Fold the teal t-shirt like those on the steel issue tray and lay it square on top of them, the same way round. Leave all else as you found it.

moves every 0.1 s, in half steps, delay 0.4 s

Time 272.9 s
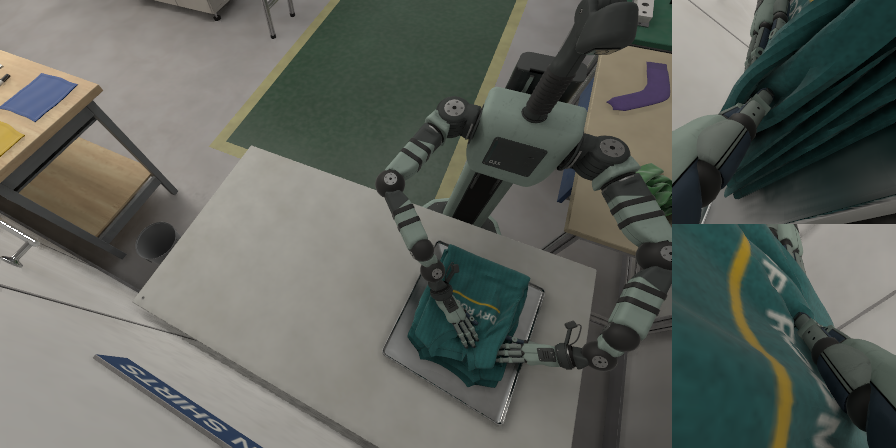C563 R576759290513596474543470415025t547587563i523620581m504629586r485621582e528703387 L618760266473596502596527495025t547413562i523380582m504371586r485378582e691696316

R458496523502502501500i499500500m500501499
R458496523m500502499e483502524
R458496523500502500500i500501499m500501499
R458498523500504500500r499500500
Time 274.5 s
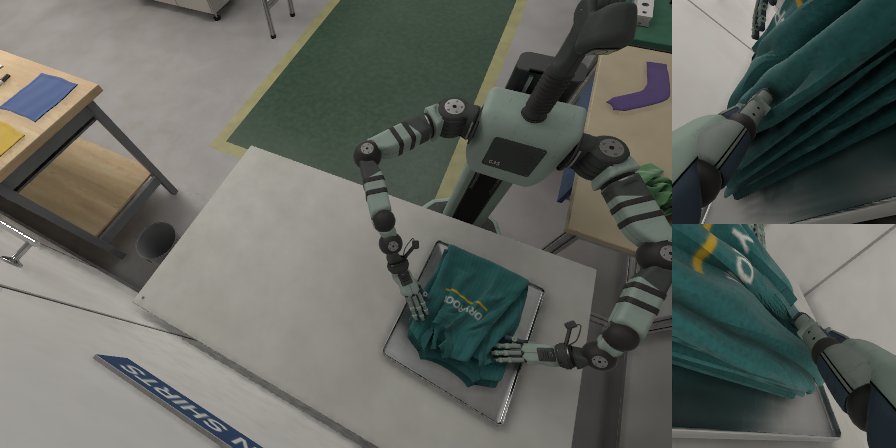C563 R544751308510597476536475410025t547587563i522620582m504629586r485622582e514695408 L618760266473596502596527494025t547413562i523380581m503371586r485378582e691696316

R505484504502502501500
hold
Lm501504503
hold
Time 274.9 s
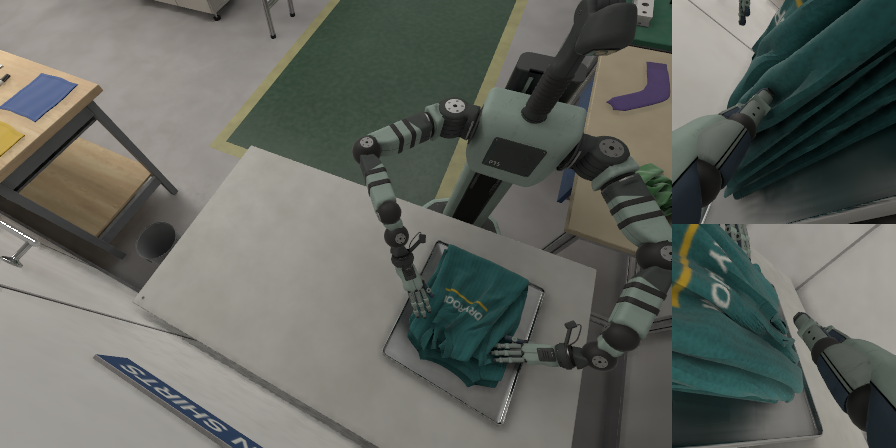C563 R546741309507598479530478407025t547587563i522620581m504629586r485622582e514690408 L618760266473596502596527495025t547413562i523380581m504371586r485378582e691696316

hold
hold
L503502503m501503504
R501498503 L503500503
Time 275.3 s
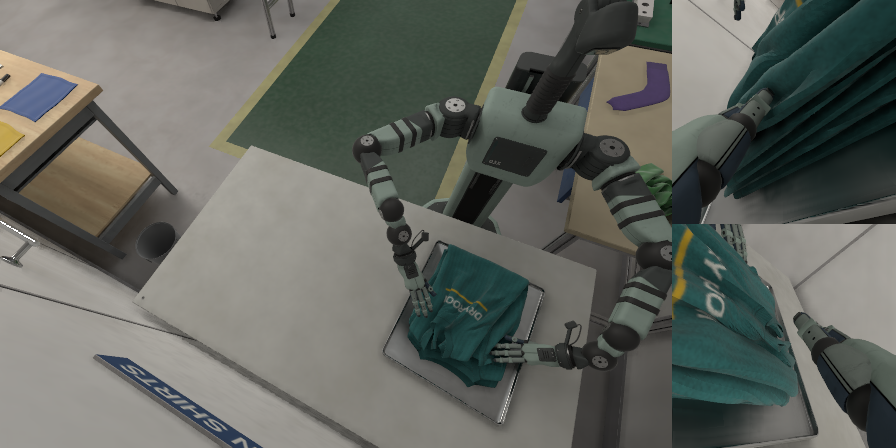C563 R547740310506598480529479407025t547587563i522620581m504629586r485622582e514690408 L618760266473596502596527495025t547413562i523379581m504371586r485378582e691696316

R503496503502502501500 L506494502
R503492503502504501500 L506484500
R506488506504506499500 L508470501
R507482509504510499500 L512456502499498497500m500501501
R509476510506512500500 L515444505500492494500m499498498
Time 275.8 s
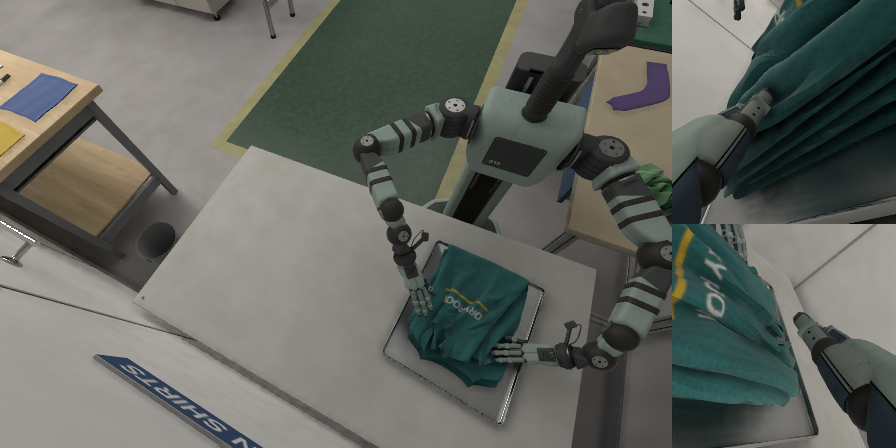C563 R547740310506598480529479407025t547587563i522620581m504629586r485622582e514690408 L618760266473596502596527495025t547413562i523379581m504371586r485378582e691696316

R511474510509514499500 L516434508499486491500m499497497
R513472511511514500500 L518426510500484489500
R513470511511516500500 L517428512501484490500
R513468511511516500500 L512438515503482491500
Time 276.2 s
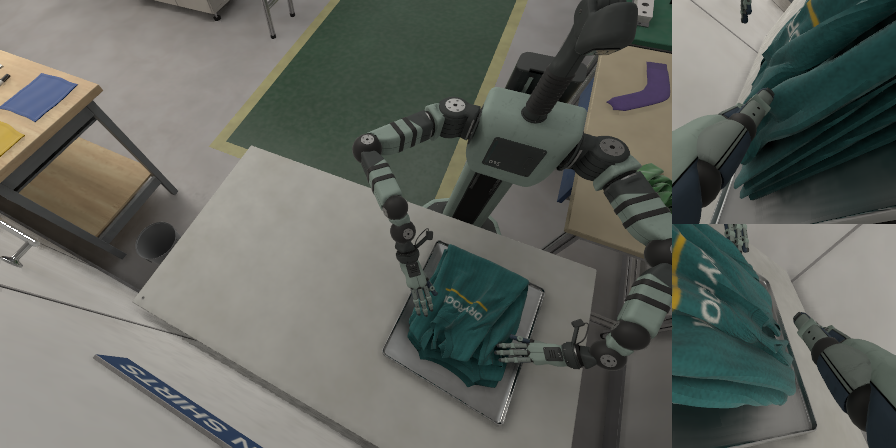C563 R548737311506598483524482404025t547587563i522620581m504629586r485622582e514688407 L620753266475597501597525496024t547413562i523379581m505374589r485378582e693692316

R511470510511516500500 L506450519504480489500e514478507
R513472511511516500500 L503458522504478489500e511486506
R512470513509516499500 L500462523506476489500
R512470513508516501500 L498464525506476489500
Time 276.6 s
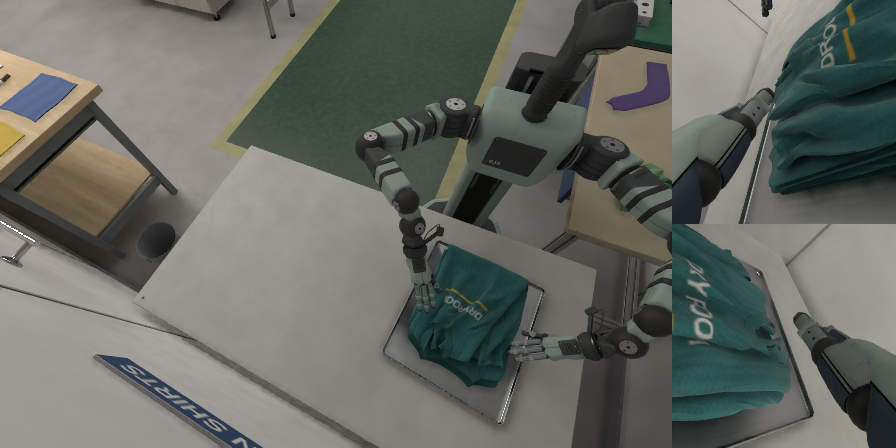C563 R551731313505600491511491401025t547587563i522620581m504629586r485622582e516681403 L624737268483599499598517510025t547413562i523379581m504371586r485378582e702682319

R511470512510516501500 L498464525506476489500
R513470511511514500500 L498464525506476489500
R513470511511514500500 L498464525506476489500
R512470513511516500500e524458485 L500464525507476487500
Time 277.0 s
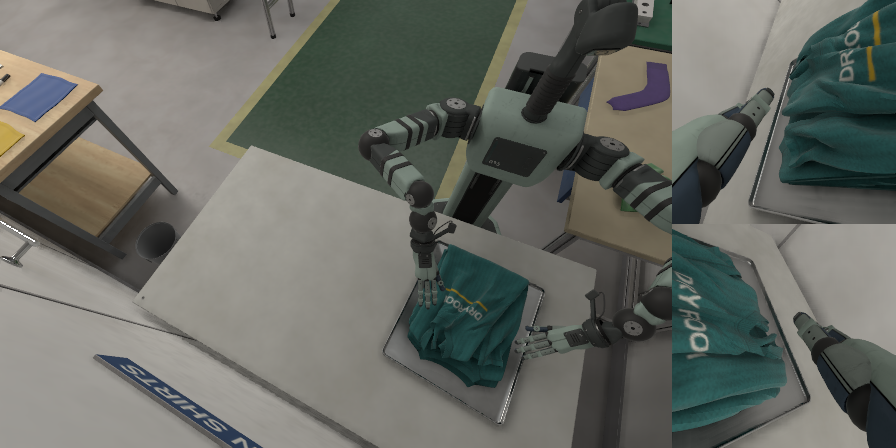C563 R553724315504600498499498400025t547587563i522620581m504629586r485622582e519675400 L625728272492600501596508528025t547413562i523379581m504371586r485378582e704678320

R511470512511516500500e529446489 L500464523507476487500
R511470512511516500500e529450491 L498464523506476489500
R512470513511516500500e531456490 L498466525506476489500
R513472511509516499500e532456492 L500466525506476489500e475460506
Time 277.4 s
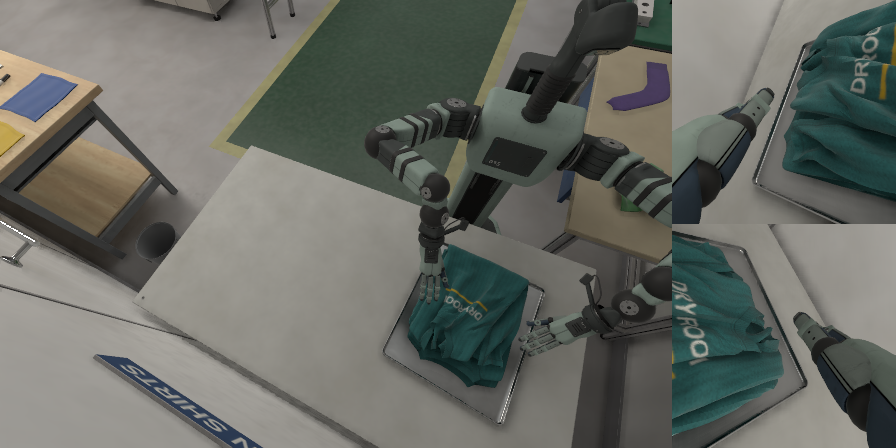C563 R556719317505600504489505401025t547587563i522620581m504629586r485622582e522670397 L625722277498600504590500543025t547413562i523379581m504371586r485378582e704674321

R513472511509516499500e534456493 L500464525506478489500e473452510
R512470513511516500500e536458494 L498464525506478489500e469450510
R511470512511514500500e536462494 L498466523506476489500e468452512
R509472510509514499500e532470494 L501468522506478489500e468454514
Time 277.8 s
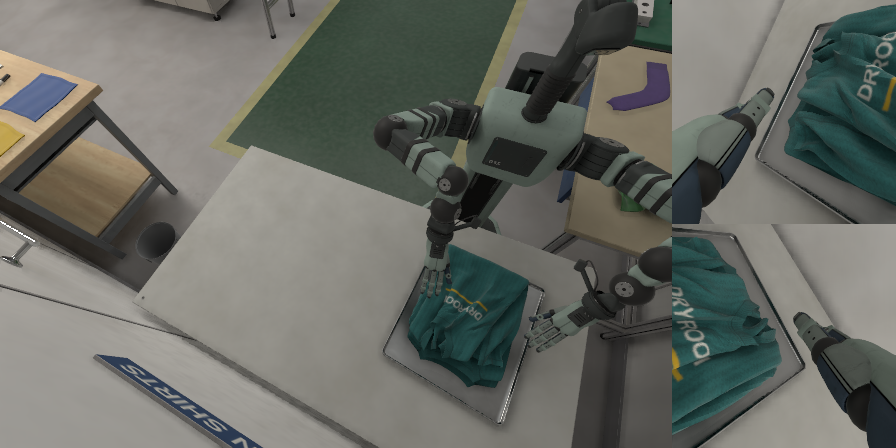C563 R559712320507599512475514404025t547587563i522620581m504629586r485622582e530657395 L625714282506599510579489561025t547413562i523379581m504371586r485378582e699665322

R509478510506512500500e527476495 L500472519505482491500e471460515
R507482509506510500500e525480496 L499478515505486493500e475470512
R506486508504506499500e520484497 L500484513502490494500e480478510
R502490505502504501500e515488499 L501490509501492496500e485484507
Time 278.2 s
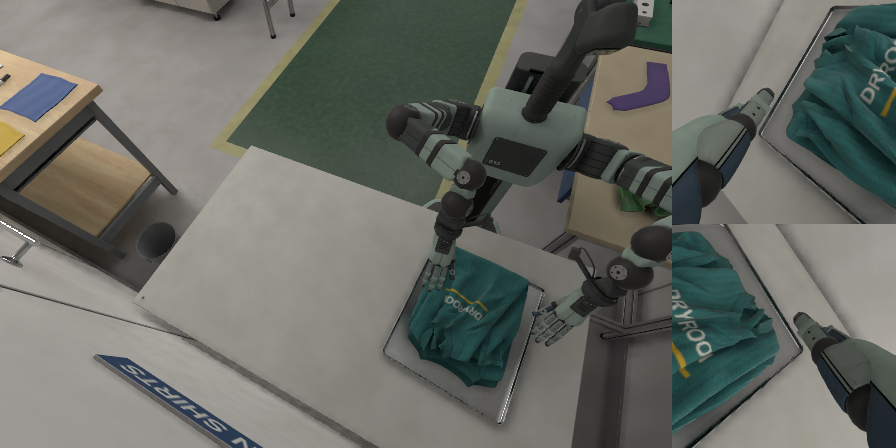C563 R561706322509598519465521409025t547587563i522620581m504629586r485622582e537648394 L625706287512598516566481573025t547413562i523379581m504371586r485378582e694654325

R503496503502502501500e511492498 L500494506e490490505
R501498503
hold
hold
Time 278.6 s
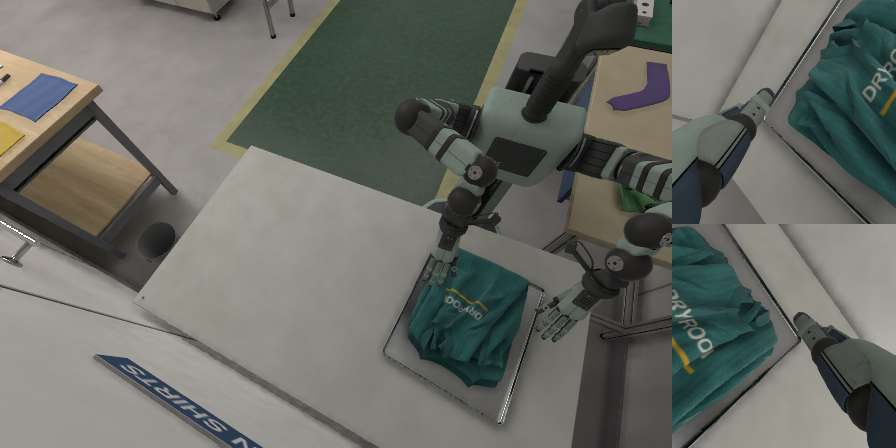C563 R562703323510597522460524412025t547587563i522620581m504629586r485622582e541645394 L625703289514597519559477577025t547413562i523379581m504371586r485378582e691650328

hold
B501500500
B508500500
B519500500
B529500500
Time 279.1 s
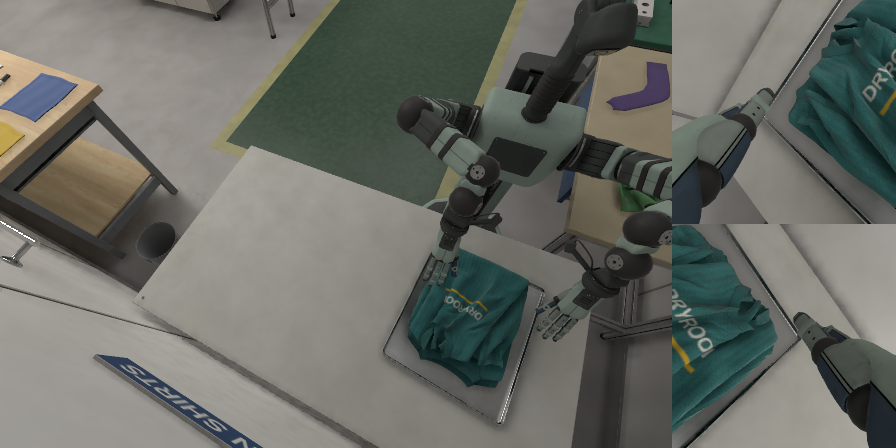C563 R563703323510597522459525412025t547587563i522620581m504629586r485622582e542644394 L625703289514597519558476578025t547413562i523379581m504371586r485378582e690648329

B532500500
B527500500
B515500500
hold
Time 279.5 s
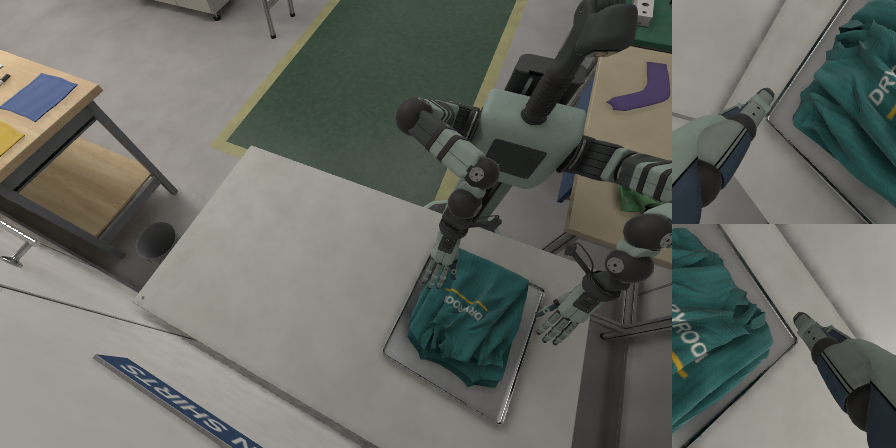C563 R561702319510597522459524412025t547587563i522620581m504629586r485622582e540644391 L623702286514597519558477578025t547413562i523379581m504371586r485378582e689648325

hold
hold
hold
hold
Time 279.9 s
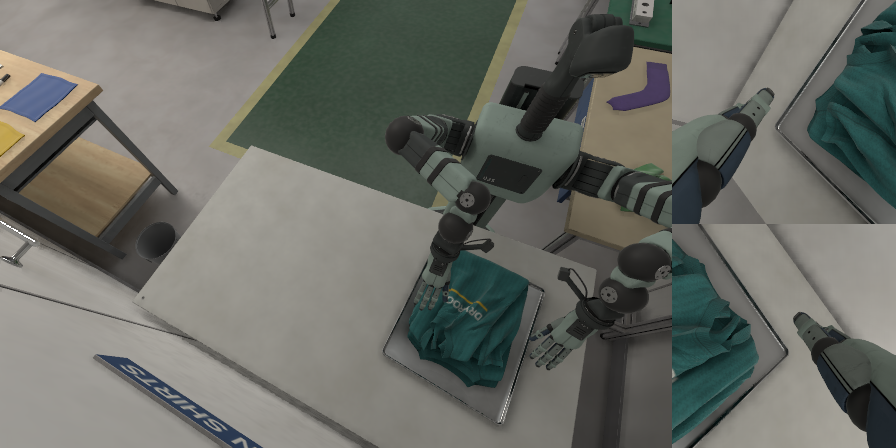C563 R555704309510597523459525412025t547587563i522620581m504629586r485622582e535644381 L618703275514597520558476578025t547413562i523379581m504371586r485378582e684648315

hold
hold
hold
R501498504 L501498504
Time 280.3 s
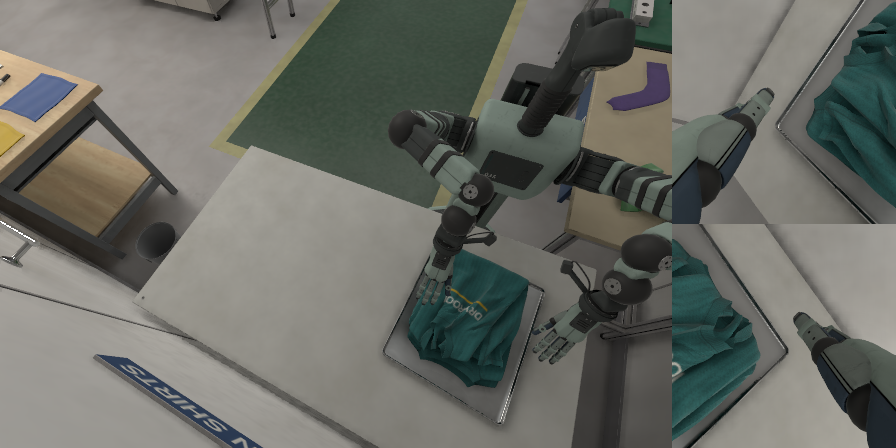C563 R556703311510597522459524412025t547587563i522620581m504629586r485622582e535644381 L619702277514597519558476578025t547413562i523379581m504371586r485378582e684648316

Lt512510506i499505506m500503503r500501501
Lt519533521i497512512m500513511r501506506
Lt508558534i496525519m500527516r502514512
L501498504t475574537i496525517m500529515r504525517
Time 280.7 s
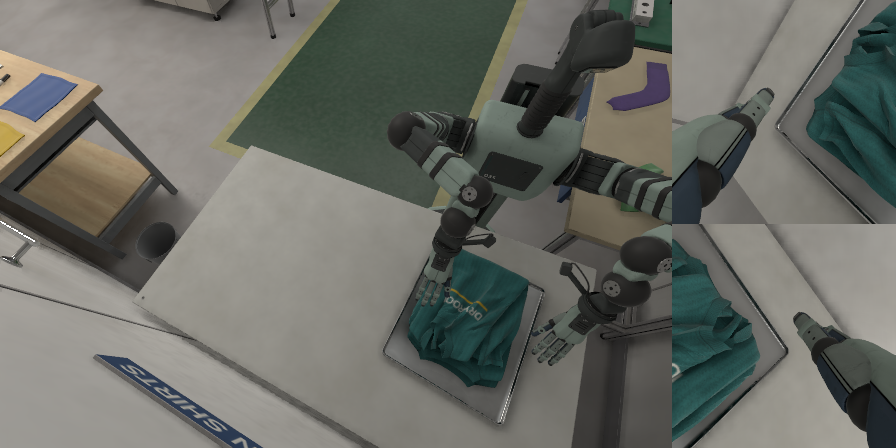C563 R556703310510597522459524412025t547587563i522620581m504629586r485622582e535644381 L619702277514597519558476578025t547413562i523379581m504371586r485378582e684648316

Lt451569522i498518510m500525508r503520512
R501498504 Lt457543508i499509504r502515507
Lt475523498r501509503
Lt490509497
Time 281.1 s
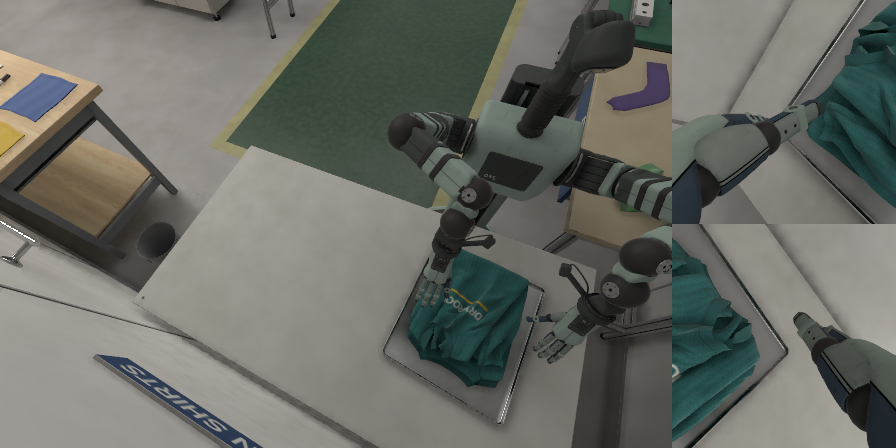C563 R556703310510597522459525412025t547587563i522620581m504629586r485622582e535644381 L618703276514597519558476578054t558465596i519401600m504396602r487393594e684648315

hold
Lt498497501i500507502m500503500r500504501
R499502502498498499500 L497502503t499493501i500511501m500506500r500507500
R499508502496496501500e496500505 L491504501t500489501i500513501m500509500r500509500e487494502
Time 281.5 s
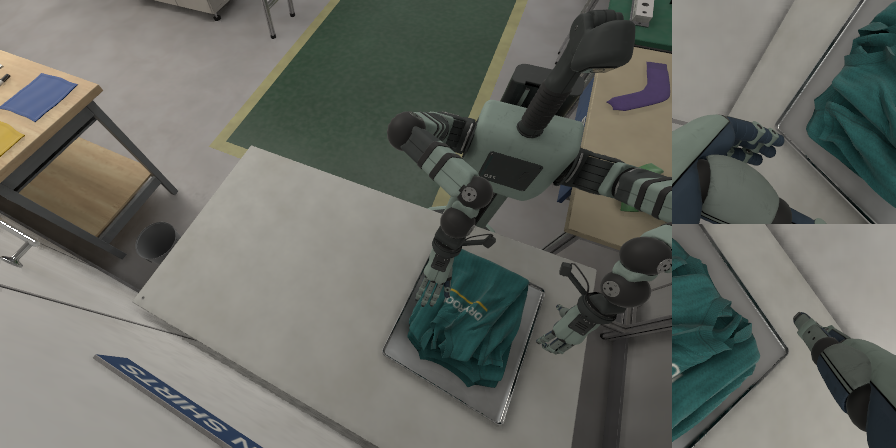C563 R556703310510597522459525412025t547587563i522620581m504629586r485622582e535644381 L618703276514597519558476578081t515509604i518410604m504410605r489409602e684648316

R497516503493492502500e490500509 L482510498t500489500i500511500m500511500r500510500e480490503
R495524502491490501500e483506511 L476514496500502500500t500489500i500505500m500511500r500510500e471490503
R493532502489486500500 L468520493t499495500i500505500m500505500r500505500e465494498
R493538502485482501500 L461524491500502500500t500496500m500505500r500505500
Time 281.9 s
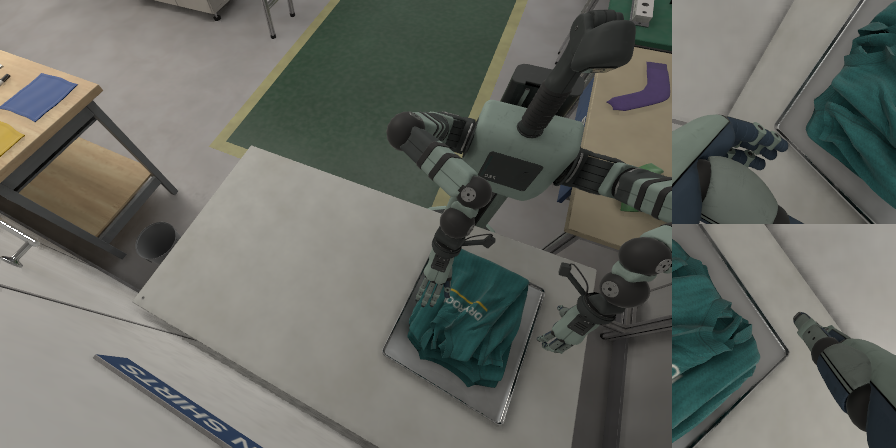C563 R556704310510597521460524411025t547587563i522620581m504629586r485622582e535644381 L618703276514597519558476578076t513505604i518419605m504414605r490415602e684648315

R494542500482480502500 L455528489t500496500m500501500r500504500
R492546499482480502500 L453530488500502500500t500499500r500501500
R492548499482478502500 L453530488500504500500t500499500m499503500r500502500
R493546502480478502500 L453532488r500501500
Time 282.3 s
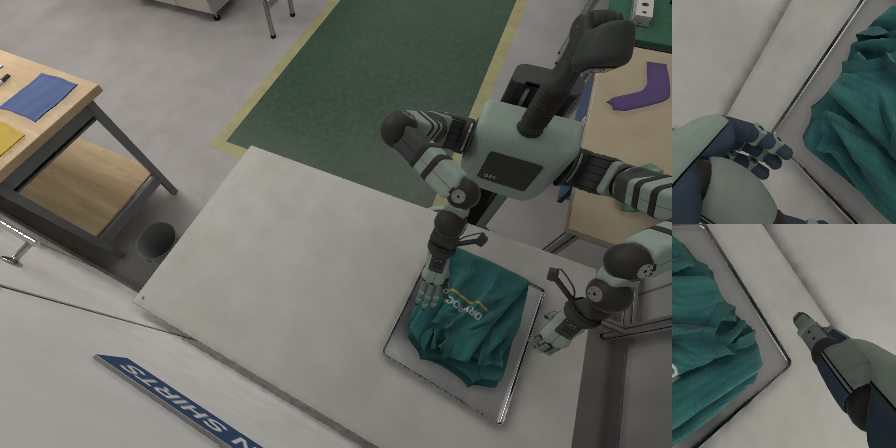C563 R555710310507599515468517407025t547587563i522620581m504629586r485622582e531645384 L612707275515597519559476577056t513494605i518428605m504425605r490425602e678646316

R493546502480478502500 L453532488500502500500
R493548502480478502500 L453530488500504500500m500501500
R494548500480478502500 L453530488
R492546499482478502500 L453532488500502500500
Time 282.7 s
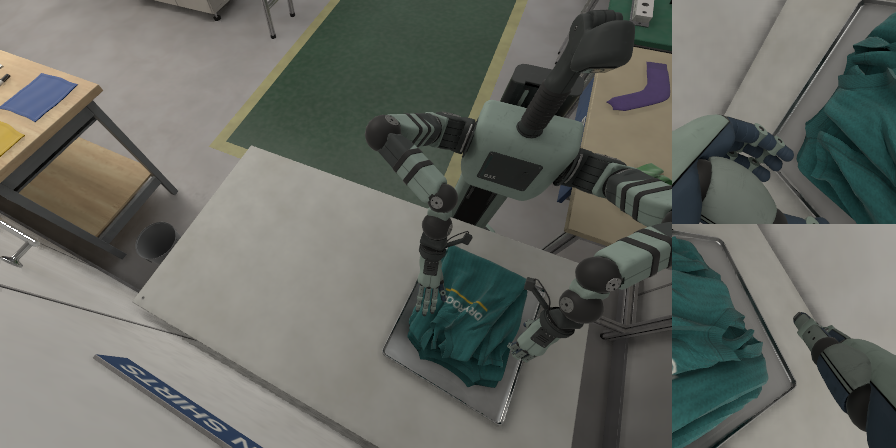C563 R553720309504600503484503401025t547587563i522620581m504629586r485622582e523652388 L602714271516597519561475576051t513492604i518429605m503428605r490428602e668649314

R494546500482478502500e467558520 L455532489500502500500
R494548500482480502500 L455530489500504500500
R494548500482484502500 L458528487
R496546501487488502500 L463524489
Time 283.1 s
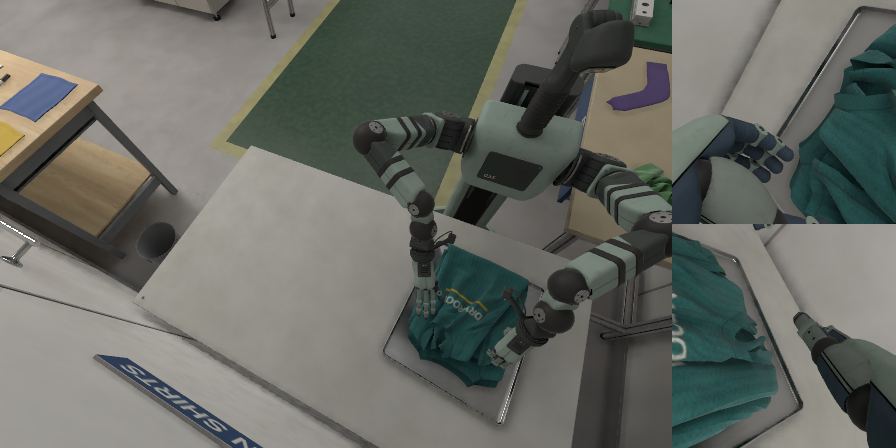C563 R551731308503599489501489401025t547587563i522620581m504629586r485622582e514661393 L591721268516597520562475574050t513492604i518429605m503429605r490429602e656654313

R499542502492492499500 L473520493499502502500
R502534501 L480514495
R504524501 L489510496
R504514501 L494504500
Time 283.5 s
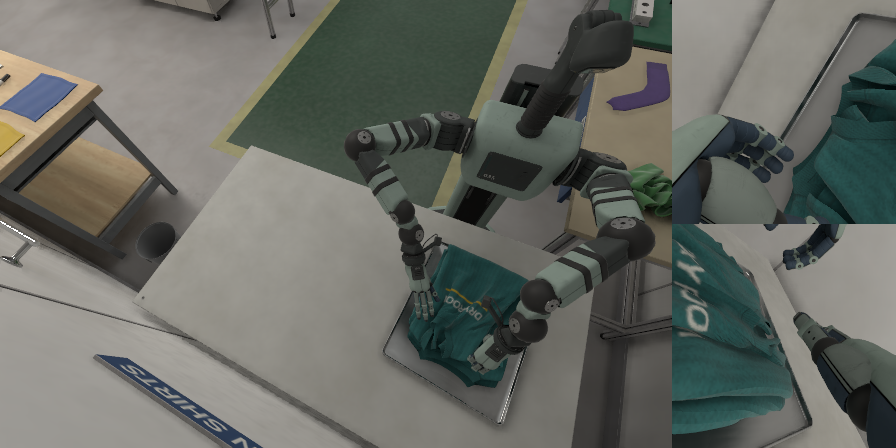C563 R549741307503597477514477404025t547587563i522620581m504629586r485622582e508672397 L581727265517597520563474573050t513492604i518429605m503429605r490429602e644660313

R502506501 L499502502
hold
hold
hold
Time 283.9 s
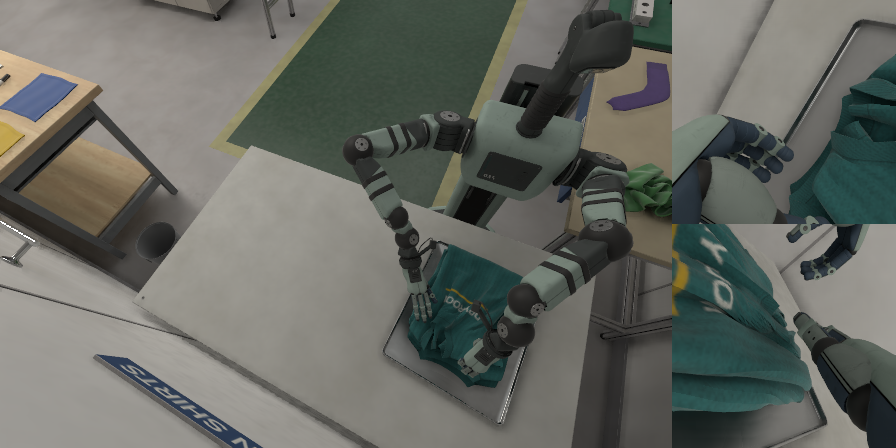C563 R549748307505597475516474405025t547587563i522620581m504629586r485622582e507678398 L576731264517597519564474572050t513492604i518429605m503429605r490429602e637665315

hold
L506498502
R504498499 L508498501
hold
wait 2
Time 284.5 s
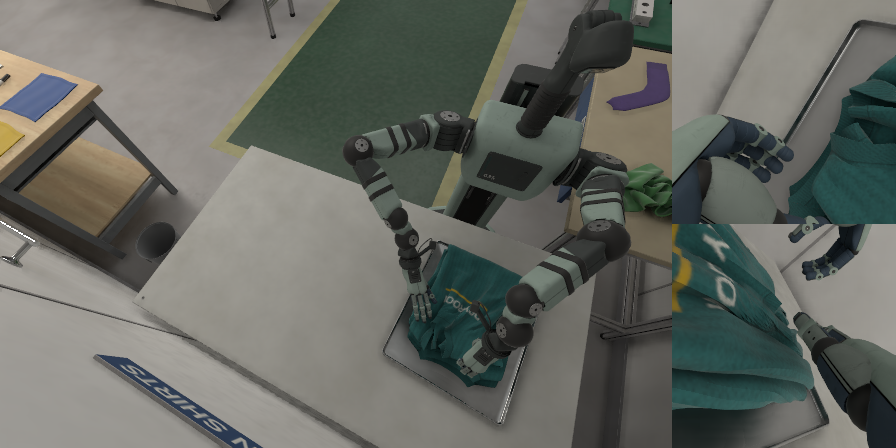C563 R549749307505597475516474405025t547587563i522620581m504629586r485622582e507679397 L576731264517597519564474572050t513492604i518429605m503429605r490429602e637665315

R502502501 L503504503
R502506501 L504512501
R502514501 L504526499
R502522501 L504536499
R502530501 L506544500
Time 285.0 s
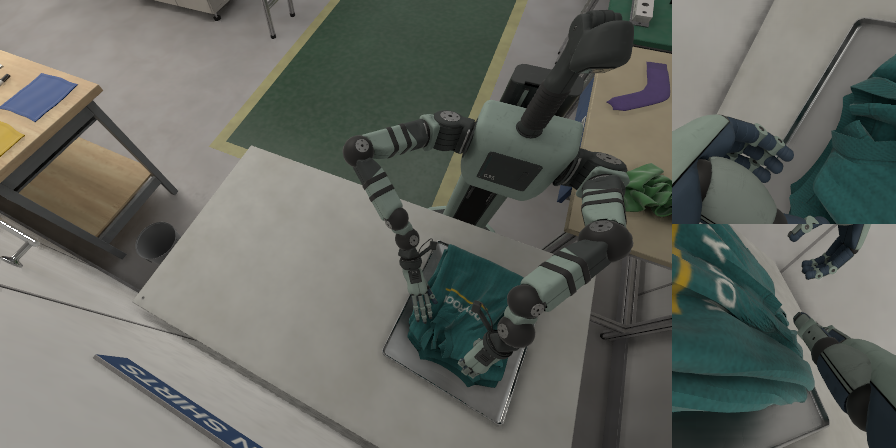C563 R550749307505597475516474405025t547587563i522620581m504629586r485622582e507679397 L577731264517597519564475572050t513492604i518429605m503429605r490429602e637665315

R501532503 L506548500
R502528501497500501500 L504546499
R502524501 L504540501
R501518503 L504528501
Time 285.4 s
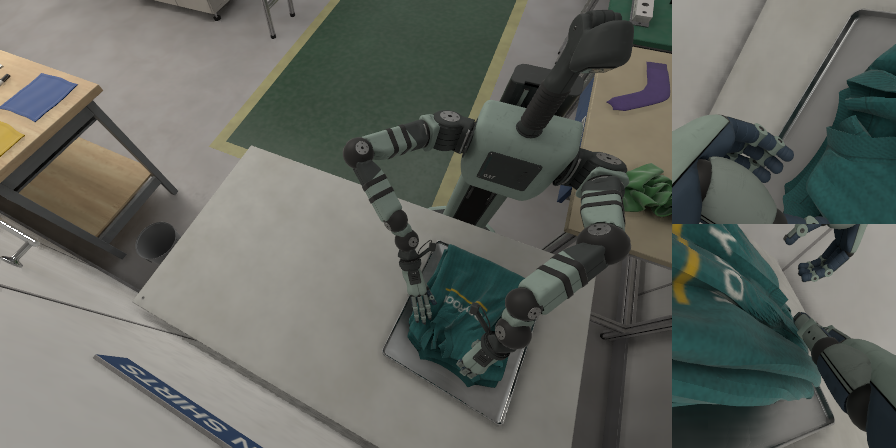C563 R550752307505597475516474405025t547587563i522620581m504629586r485622582e507680396 L577736263517597519564474572050t513492604i518429605m503429605r490429602e637667313

R501512503e501512496 L504516501
Re501510496 L504508501
Ri500500501
Rm500498502 Li500499500
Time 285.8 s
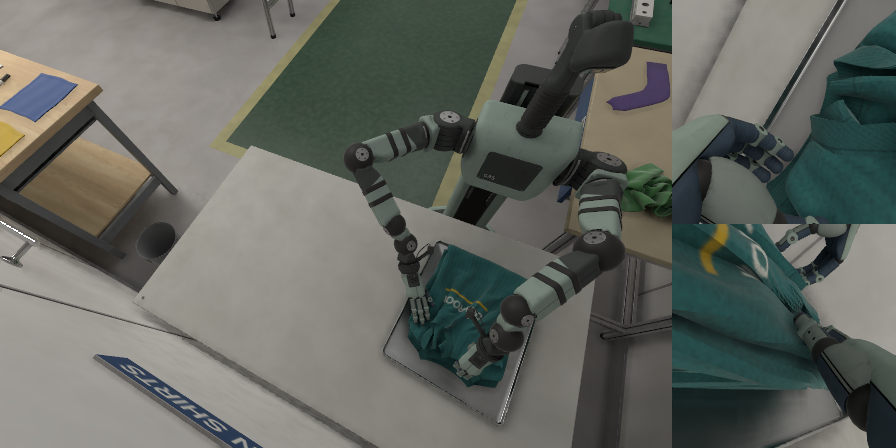C563 R549758306504596474516474405025t547587563i522620581m504629585r485622582e507684395 L577746263517597519564474572050t513492604i518429605m503429605r490429602e638672312

Ri500499502m500498503r501500500
hold
Lt500498500i500502500m500502500r500502500
Rm500497503r500499501 Lt500495500i500505500m500505500r500505500
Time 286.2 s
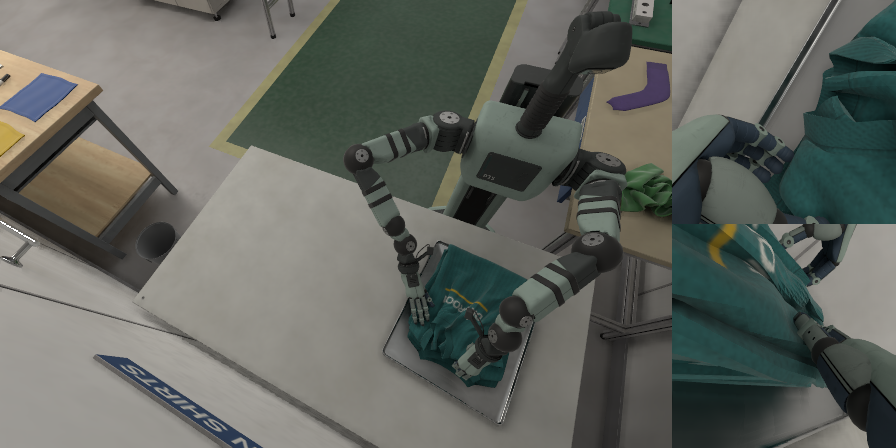C563 R549759307504596473516473405026t547587563i522621580m504630584r485622582e507686395 L577748263516597519564475572050t513492604i518430605m503430605r490429602e638674311

Lr500505500
Lt500495500i500505500m500505500r500505500
Ri501499500 Lt500496500i500505500m500505500r500505500
Lt500496500i500505500m500505500r500505500
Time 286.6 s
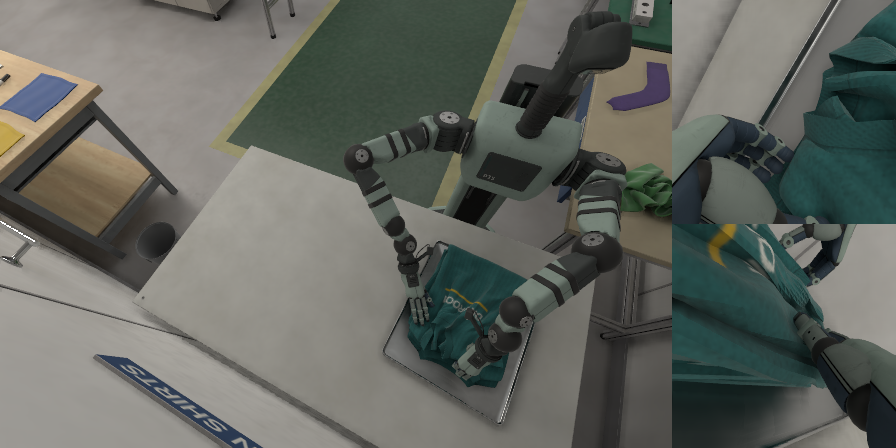C563 R549759307504596473517473405026t547587563i522621581m504630585r486622581e507686395 L577748263516597519564475572049t513492604i518430605m503430605r490429602e638674311

Ri500499501m500497503 Lt500496500i500504500m500505500r500505500
Lt500496500i500504500m500505500r500505500
Lt499496500i500504500m500505500r500505500
R501504503 Lt499495500i500504500m500505500r500505500
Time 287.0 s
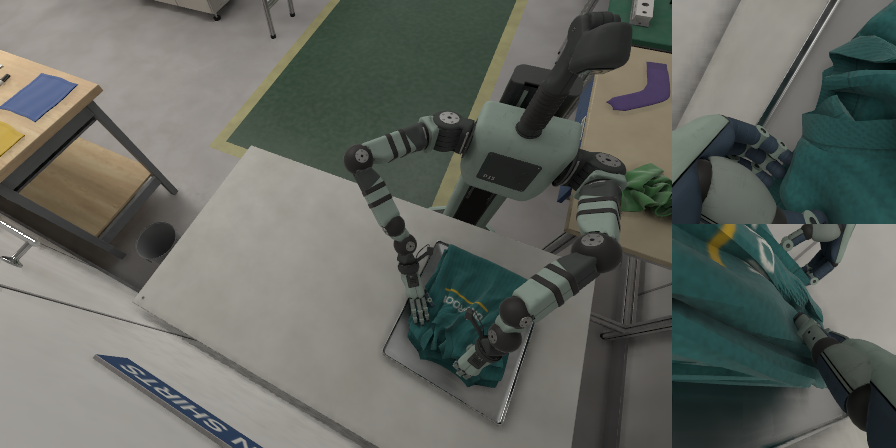C563 R549759306504596473516472405025t547587563i522621581m504629585r485622582e507686395 L577748263517597519564475572038t513486605i518436605m503436605r490435602e638674311

Rm500497504r499500500 Lt500495500i500504500m500505500r500505500
Lt500495500i500504500m500505500r500505500
Ri500498502 Lt500494500i500504500m500505500r500505500
Lt500494500i500504500m500505500r500505500
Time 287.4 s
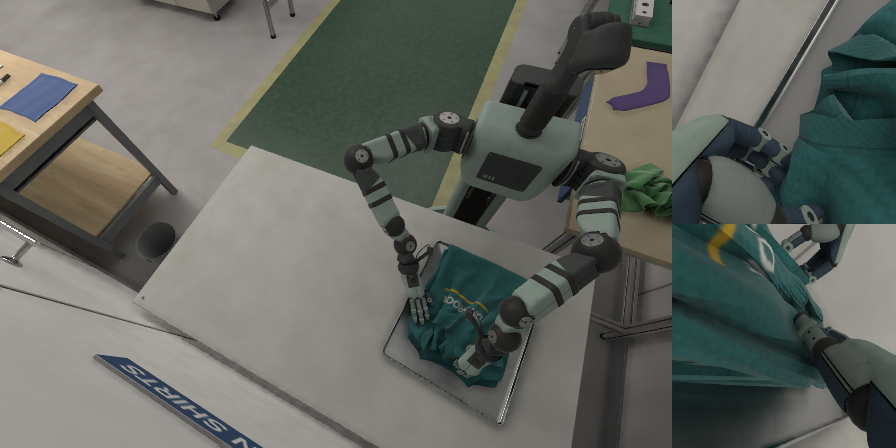C563 R549759306504596473516472405025t547587563i523621581m504629585r485622582e507686395 L577748263517597519564474572027t513482605i518442605m503443605r490442602e638674311

Lt500494500i500504500m500505500r500505500
Lt500494500i500504501m500505500r500505500
Rm500496504 Lt500493499i500504500m500506499r500505500
Lt500493500i500506500m500506500r500505500
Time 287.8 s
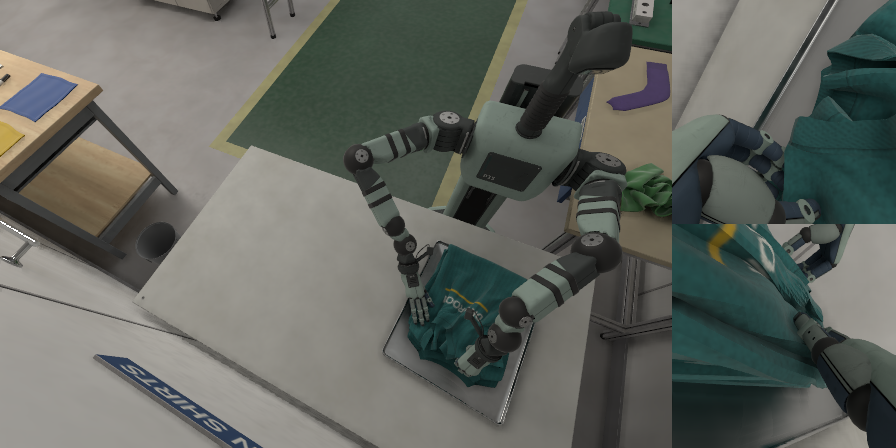C563 R549759306505596473516472405025t547587563i523620581m504629585r485622582e507686395 L577748263517597519564474572016t513477605i518447605m503449605r490448602e637674311

Lt500493500i500507500m500506500r500505500
Rr501500500 Lt500493499m500506499r500505500
Lt500493499i500508498m500507499r500505500
Lt501487496i499508497m501505497
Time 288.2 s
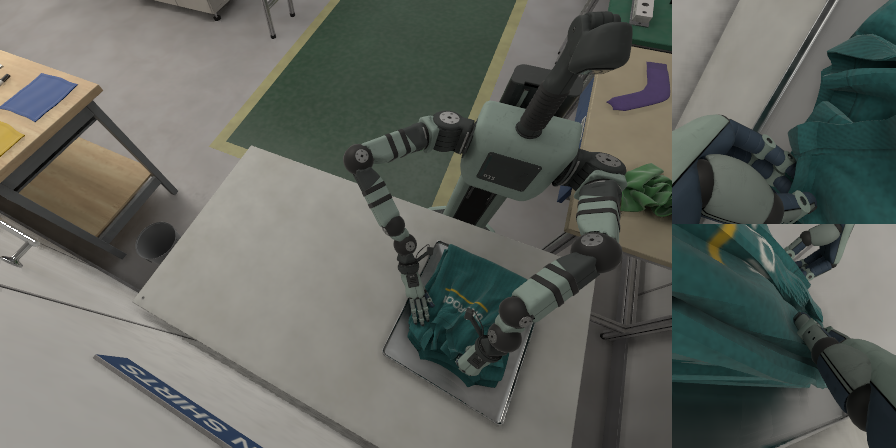C563 R549759306505596472516472405025t547587563i522620581m504629585r485622582e507686395 L577748263517597519564474572006t513471605i518451606m503455605r490455602e637674311

Rm499497504 Lt503472489i498516494m502509495
Lt505460478i497522489m502513492
Ri500499501m499496504 Lt507457474i498525486m501515491
hold
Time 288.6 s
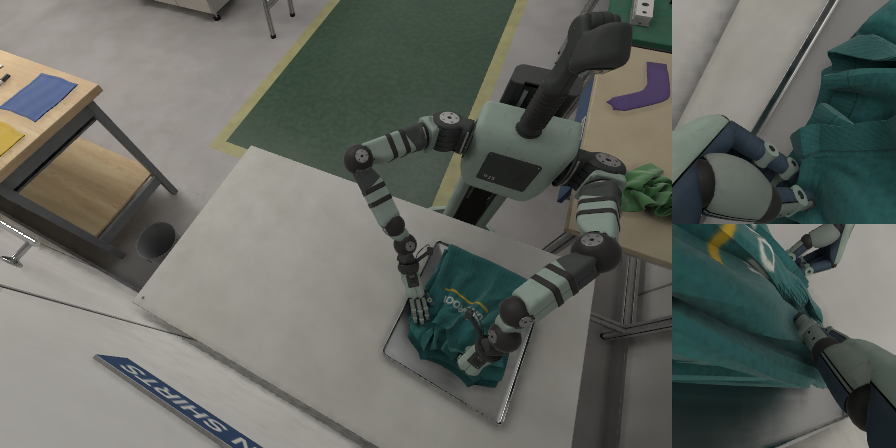C563 R549759306505596472516472405025t547587563i523620581m504629585r485622582e507686395 L577748263517597519564474572002t512470606i519456606m502457607r490460603e637674311

hold
hold
hold
L502498501
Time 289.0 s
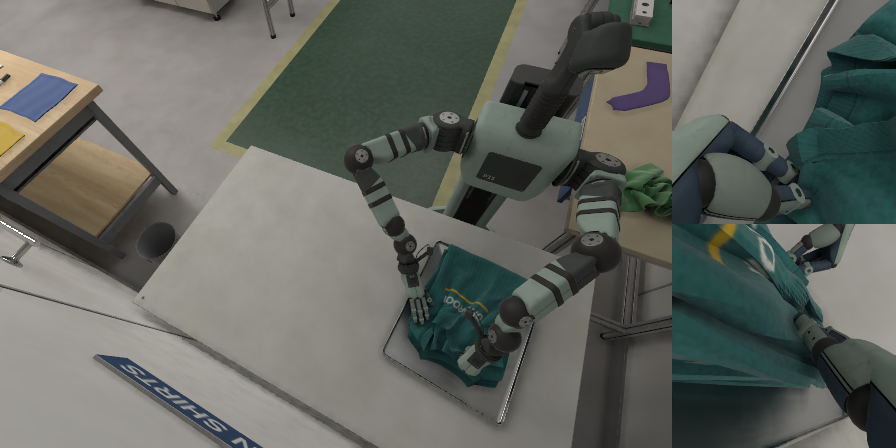C563 R549759306505596472516472405025t547587563i523620581m504629586r485622581e507686395 L577748263517597519564474572000t512468606i517456606m504457607r490461603e637674311

L504494501
L506488502497500501500
Ri500499502m499496505 L508482501497500503500
L513478500497498503500
L515474499495498502500
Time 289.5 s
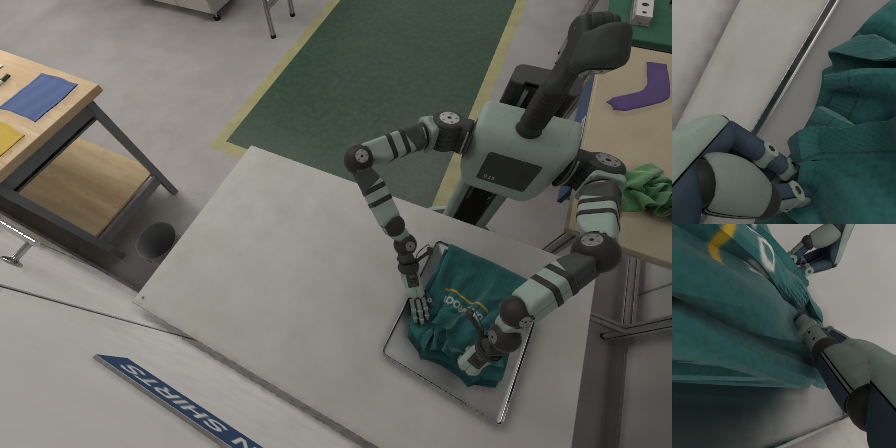C563 R549759306505596473516472405025t547587563i523620581m504629585r486622581e507686395 L577748263517597519564474572000t512467606i518456606m504456607r490461603e638674311

R501504503i500499501 L519476494494496504500
Ri500499501 L525478490496494505500
L528486487497494503500
L531490483497492501500
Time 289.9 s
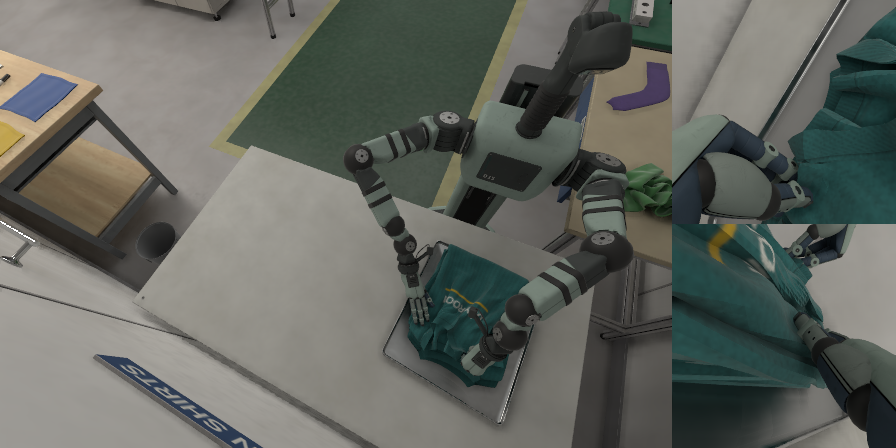C563 R549759306505596472517472405025t547587563i523621581m504629586r486622581e507686395 L579744262515597517564477574000t512467606i518456606m504456607r489461603e641671311

L532494482497492501500
Rm500496504 L531494483497492501500
L534498482497492501500e527508488
L534500482497492503500e525508488
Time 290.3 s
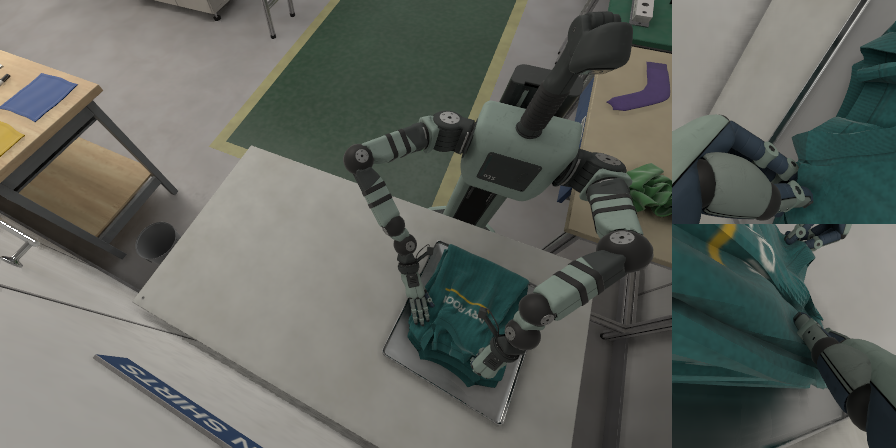C563 R549759306505596472516472405025t547587563i522621581m503629586r486622581e507686395 L585740259512598514560481578000t512467606i518456606m504456607r489461603e648667309

Ri500498501 L531504483497492503500
L526504486497494501500
L521504488497496501500
L518504491497496501500
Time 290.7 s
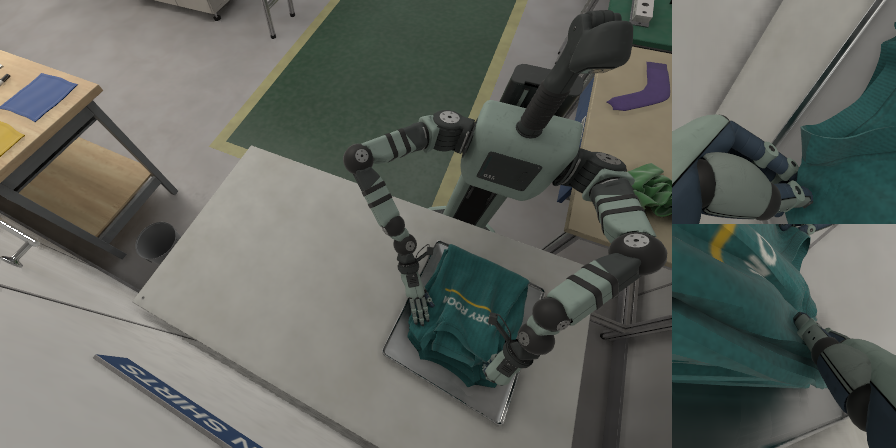C563 R549759306505596472516472405025t547587563i522621581m504629586r486622582e507686395 L591740255510599513556483581000t512467606i518456606m504456607r489461603e652667308

L515504495
L510500497499498502500
L504500499
Ri500499502
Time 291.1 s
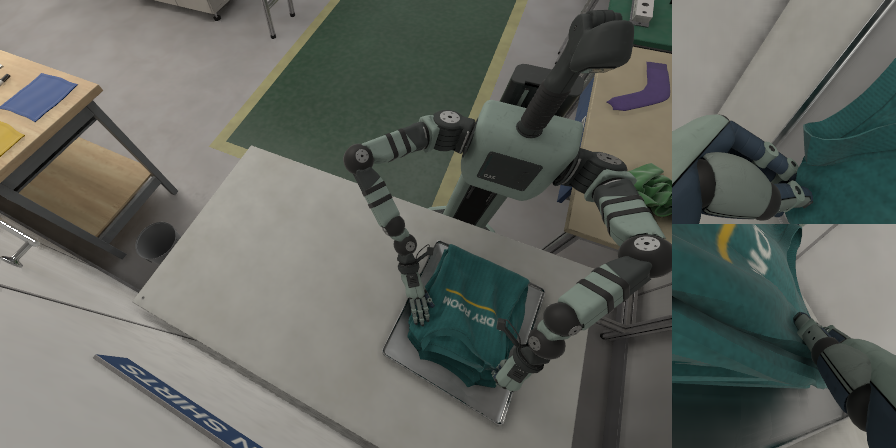C563 R549759306505596472516472405025t547587563i522620581m504629586r486622582e507685395 L596741252508599512553486584000t512467606i518456606m504456607r489461603e658668306

hold
hold
hold
Ri500499501 L503500499
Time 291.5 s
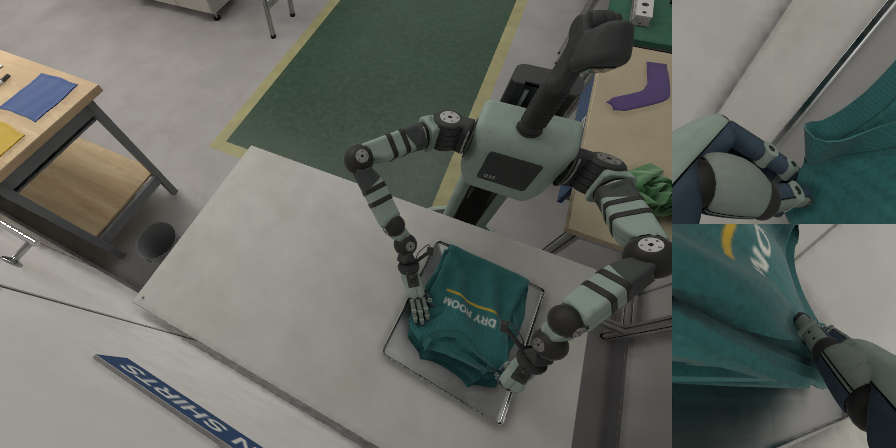C563 R550759306504596473516472405025t547587563i522620581m504629586r486622582e507685395 L597741251507599512552487584000t512467606i518456606m504456607r489461603e659668306

L503500497500498500500
L503502492
L505502487500498500500
L506504483500496500500
L506504483
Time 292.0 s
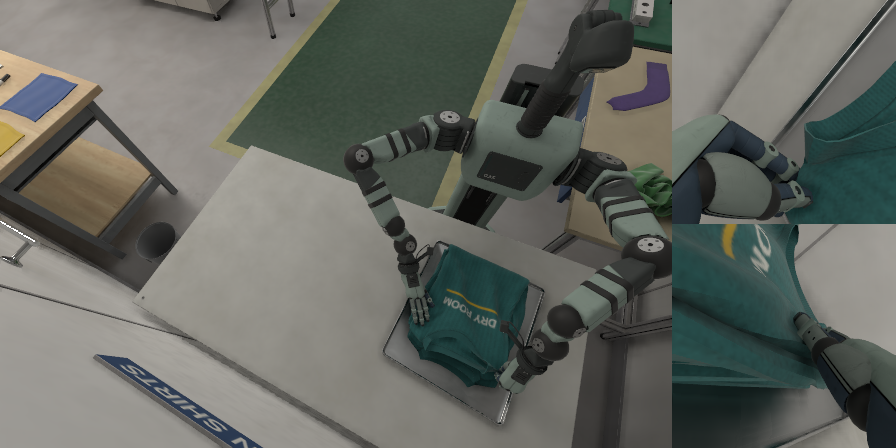C563 R550759306505596472516472405025t547587563i522620581m504629586r486622582e507685395 L597741251507599512552486584000t512467606i518456606m504456607r489461603e659668306

L505510487501498498500
L505514493501498498500
L501514498503498499500
L501512498503498499500
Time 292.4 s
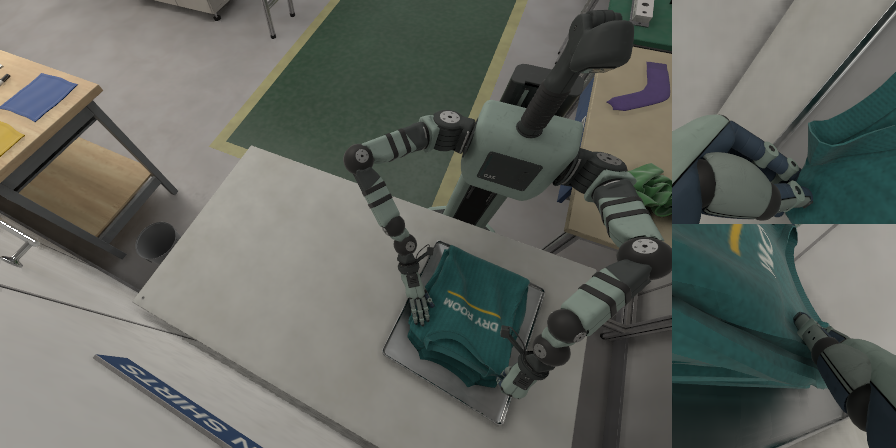C563 R550759306505596472516472405025t547587563i522620581m504629586r486622582e507685395 L598742248507599512550486585000t512467606i518456606m504456607r489461603e657669306

L502512501503500499500
hold
L501502503
Rm499497503
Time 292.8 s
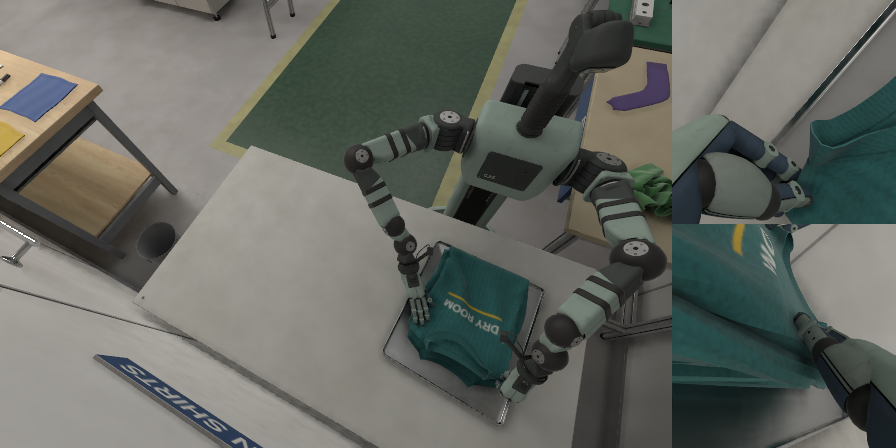C563 R550759306505596473516472405025t547587563i523620581m504629586r486622582e507685395 L598745246508599514549484586000t512467606i518456606m504456607r489461603e654672306

hold
hold
hold
L501500503t505463478i498522489m501513492r500499500
Rm500496504 L499500504t503483492i499505497m500499498r499488501
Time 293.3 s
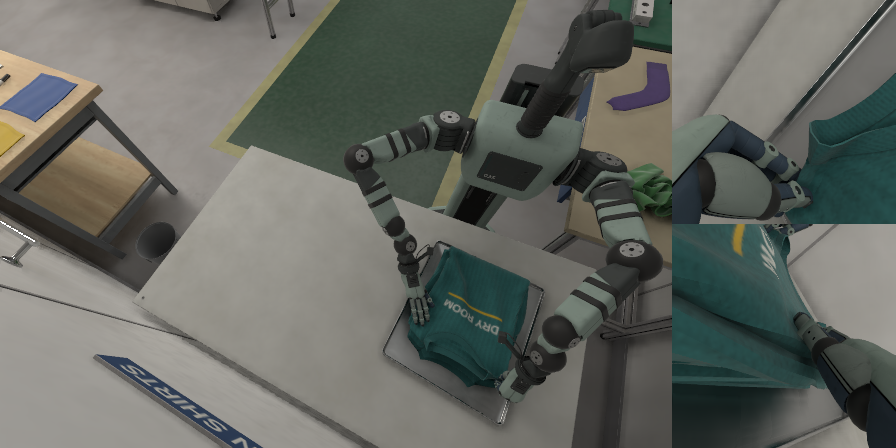C563 R550759306505596473516472405025t547587563i523620581m503629585r486622581e507685395 L598746246508599515549483586000t512467606i518456606m504456607r489461603e654673306

L497498503t501510499i500486500m500486499r499477501
L497498503t501520499i500481500m501483499r500479500
L499500504t500524500i500481499m501485499r501488499
Lt499516500m500489499r501492498
Lt500505500
Li500499500m500497500
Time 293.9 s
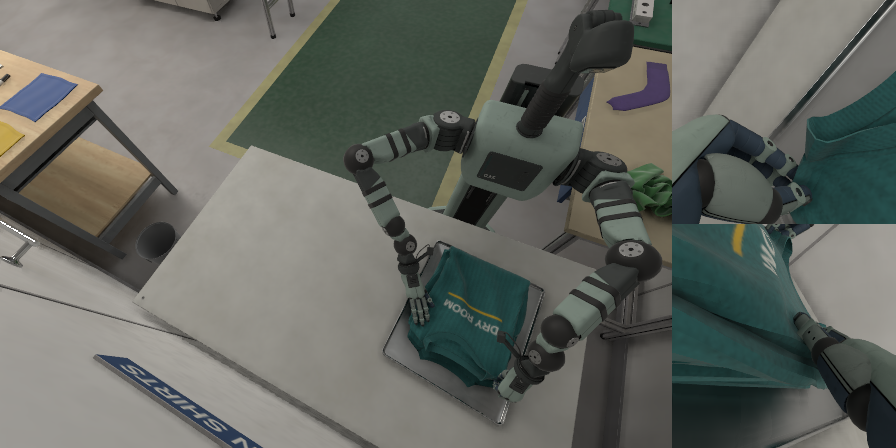C563 R550759306505596473516472405025t547587563i522620581m504629585r486622582e507685395 L597746247508599515549483586016t513473604i518445606m503445606r489442604e653673306

Rm500497505 L502494501t500499500r500499500
Ri500499502 L501490498
R501500504 L501484498
R501492503504502499500 L501478498
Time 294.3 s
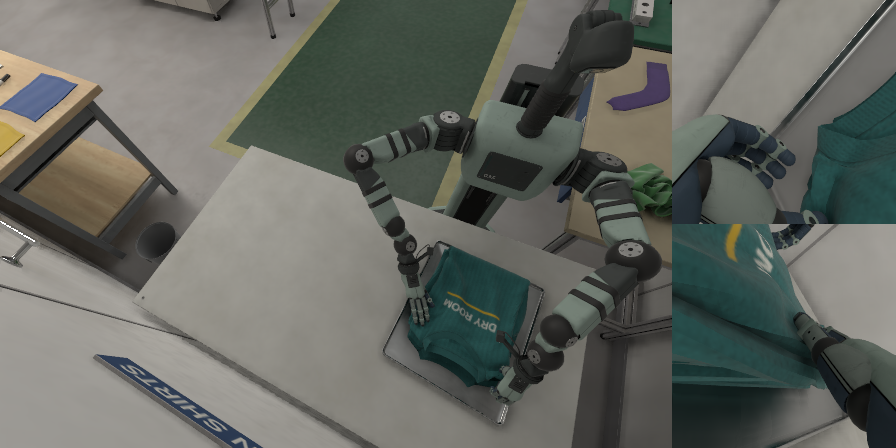C563 R550759306505596473516472405025t547587563i522620581m504629585r486622582e507685395 L597747247508599515549483586041t513488605i517434605m503435605r490435602e653673306

R501480503506502500500i500500501 L503468497
R503468503i500501499m499497503 L504460499501500498500
R504454501504502501500m499498501e501478503 L508450507501502498500
R503440503504504501500m500501498e503468503 L511444512
